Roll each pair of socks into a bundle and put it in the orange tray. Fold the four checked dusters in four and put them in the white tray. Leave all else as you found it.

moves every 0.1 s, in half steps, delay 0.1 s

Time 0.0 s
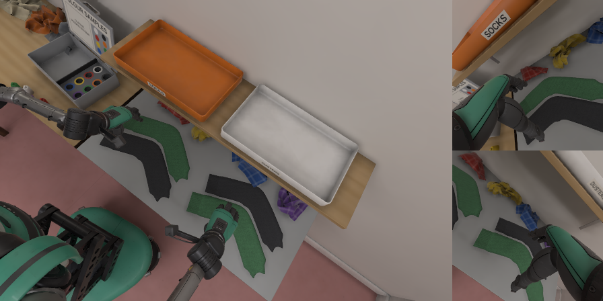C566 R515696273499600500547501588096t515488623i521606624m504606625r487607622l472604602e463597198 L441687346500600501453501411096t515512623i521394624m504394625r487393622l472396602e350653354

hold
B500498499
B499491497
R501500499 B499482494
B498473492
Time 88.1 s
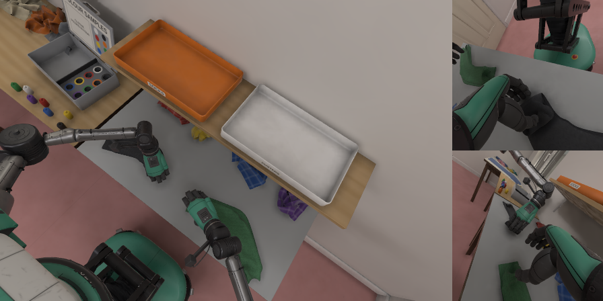C566 R496713287481594528448466578060t515509624i521584625m504585625r487585622l472586610e542663176 L456735330491597524467474591044t515483625i521424625m504423625r488423622l473421609e376673323

L500506500
L500508500
L500510500
L500510500
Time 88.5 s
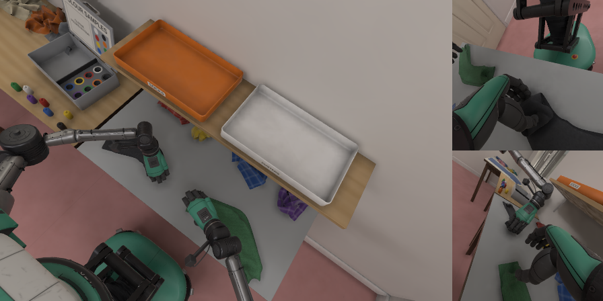C566 R496713287481594528448466578060t515509624i521584625m504585625r487585622l472586610e542663176 L456737330491597524467474591044t515483625i521424625m504423625r488423622l473421609e376673323

L500510500
L498510501
L498510501
L500498500
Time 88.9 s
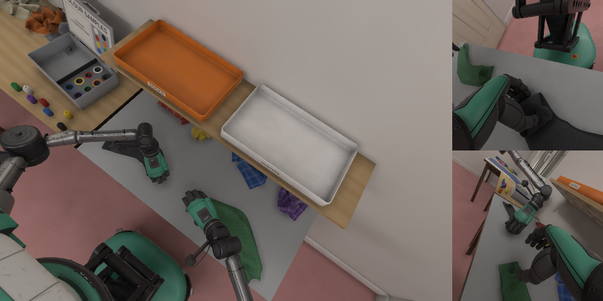C566 R496713287481594528448466578060t515509624i521584625m504585625r487585622l472586610e542663176 L456738330491597524467474591044t515483625i521424625m504423625r488423622l473421609e376674323

L498498501
hold
hold
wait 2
Lt500496500i500504500m500503500r500504500l500503500
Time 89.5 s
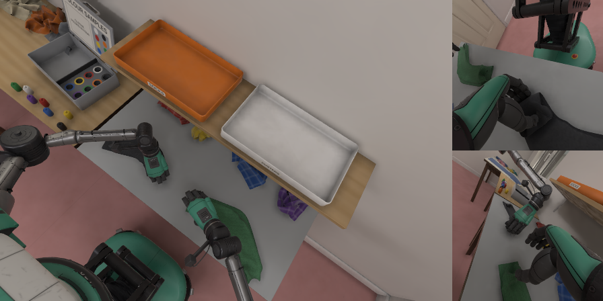C566 R496713287481594528448466578060t515509624i521584625m504585625r487585622l472586610e542663176 L456738330491597524467474591044t515483625i521424625m504423625r488423622l473421609e376674323

L500500500t500495500i500505500m500504500r500505500l500504500
Lt500495500m500504500r500505500l500504500
Lt500495500i500504500m500504500r500505500l500504500
Lt500495500i500504500m500504500r500505500l500504500
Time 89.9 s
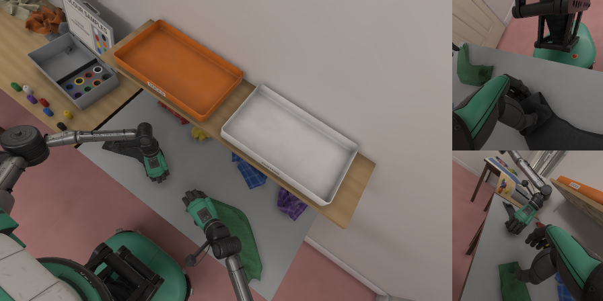C566 R496713287481594528448466578060t515509624i521584625m504585625r487585622l472586610e542663176 L456738330491597524467474591035t515478625i521429625m504427625r488428622l473425609e376674323

Lt500495500i500504500m500504500r500505500l500505500
L500500500t500495499i500505500m500504500r500505500l500505500
Lt500495499i500505500m500504500r500505500l500505500
Lt500495500i500505500m500504500r500505500l500505500
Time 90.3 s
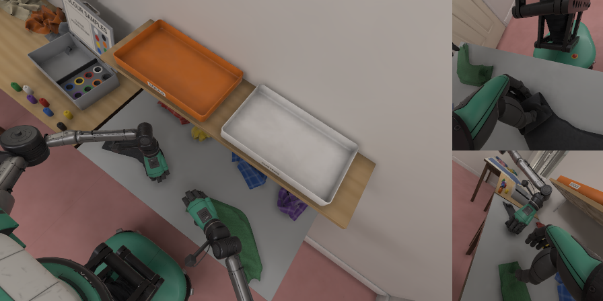C566 R496713287481594528448466578060t515509624i521584625m504585625r487585622l472586610e542663176 L456738330491597524467474591026t515473625i521433625m504432625r488434622l473430609e376674323

Li500505500m500504500r500505500l500505500
Lt500497500i500505500m500504500r500505500l500505500
Lt500495500i500505500m500504500r500505500l500505500
Lt500494500i500505500m500504501r500505500l500505500
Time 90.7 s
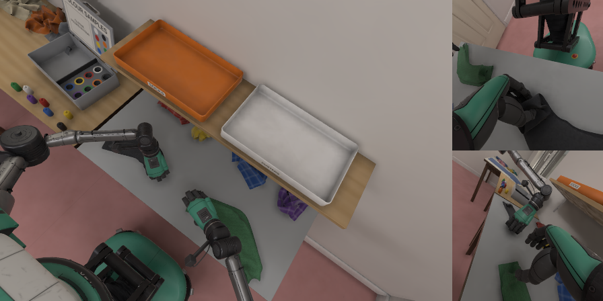C566 R496713287481594528448466578060t515509624i521584625m504585625r487585622l472586610e542663176 L456738330491597524467474591017t515470625i521439626m504437625r488440622l472437609e376674323

Lt500494500i500506500m500504501r500506500l500506500
Lt500493500i500506500m500505500r500506500l500506500
Lt500492499i500507499m500506499r500506499l500506500
Lt500496499i500508499m500506500r500506499l500506500
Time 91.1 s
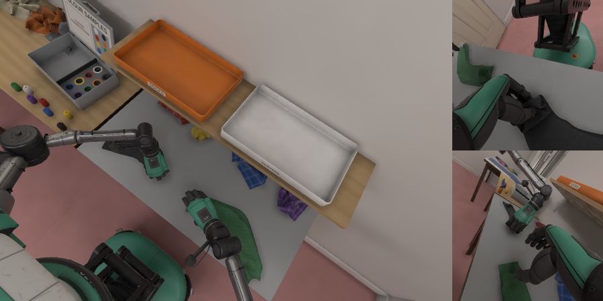C566 R496713287481594528448466578060t515509624i521584625m504585625r487585622l472586610e542663176 L456738330491597524467474591009t515467626i521444627m504442626r487447622l472445609e376674323

Li500509498m500506499r500506499l500505500
Li500504499m500507499r500504500
Lm500507499
Lm500506499
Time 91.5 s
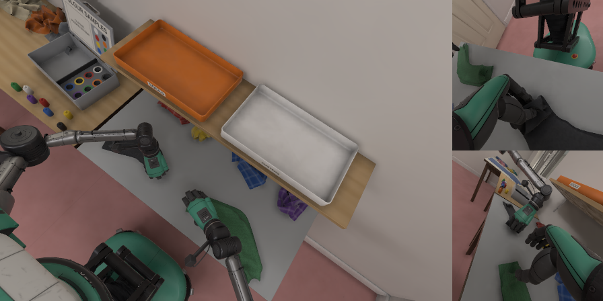C566 R496713287481594528448466578060t515509624i521584625m504585625r487585622l472586610e542663176 L456738330491597524467474591007t515470626i522448626m503448626r487452622l472450610e376674323

Lt501479494i499510496m501504497
Lt503462485i498519492m501508495
Lt506449473i496525487m502512492
Lt507449472i497526486
hold
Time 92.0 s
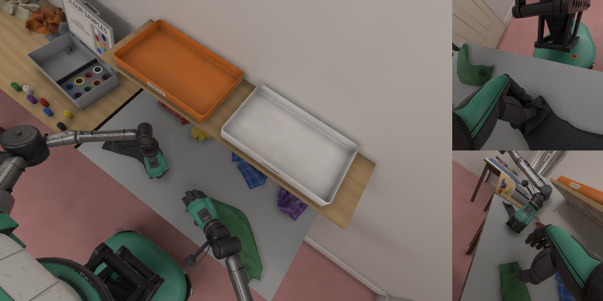C566 R496713287481594528448466578060t515509624i521584625m504585625r487585622l472586610e542663176 L456738330491597524467474591003t515467626i521449626m501450625r487452622l472451609e376674323

L500502500
hold
hold
L500502500
hold
L500504500
hold
hold
L499504498
hold
L500504500
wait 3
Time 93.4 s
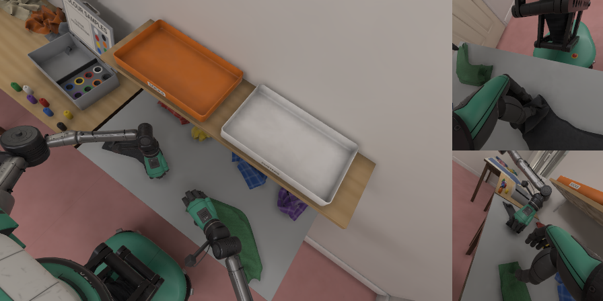C566 R496713287481594528448466578060t515509624i521584625m504585625r487585622l472586610e542663176 L456739330491596525467474591003t515466625i521448626m501449625r487452622l472451609e377674323

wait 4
L498496504493496497500
L496488508485492493500
L495480513481488491500
L493476517479486491500
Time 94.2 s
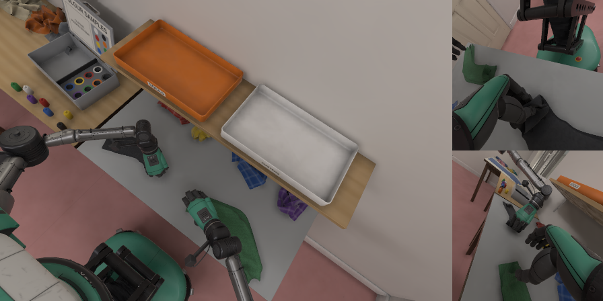C566 R496713287481594528448466578060t515509624i521584625m504585625r487585622l472586610e542663176 L456737331493598518463481591003t515466625i521447626m501450625r487452622l472451609e376674323

L491476519478484489500
L489478520478484486500
L488480521478484486500
L488482521478484489500
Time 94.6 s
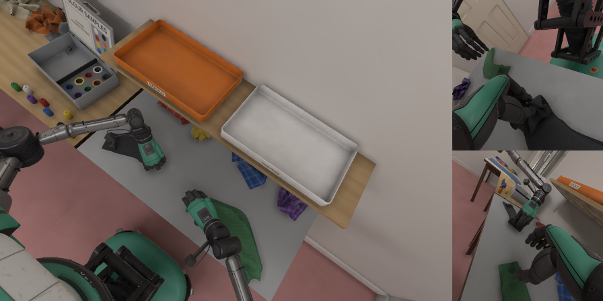C566 R496713287481594528448466578060t515509624i521584625m504585625r487585622l472586610e542663176 L454732334501600501452500588002t515466625i521447626m501449626r487452622l472451609e372674322

L488486521479484488500
L486488522480484485500
L484490523480482485500
L482494523482480485500
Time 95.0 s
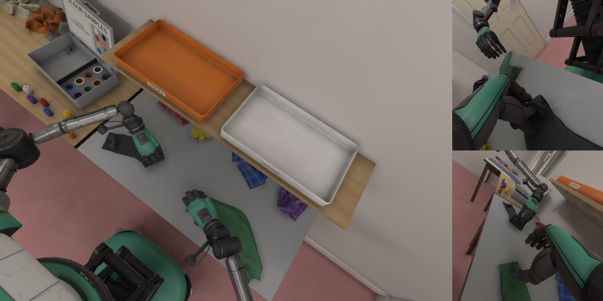C566 R496713287481594528448466578060t515509624i521584625m504585625r487585622l472586610e542663176 L452729339512598485443519580002t515465625i521447627m501449626r487452622l472451609e368676321

L482496523484480484500
L482496523482482485500
L483496521482482485500
L482500520484480484500
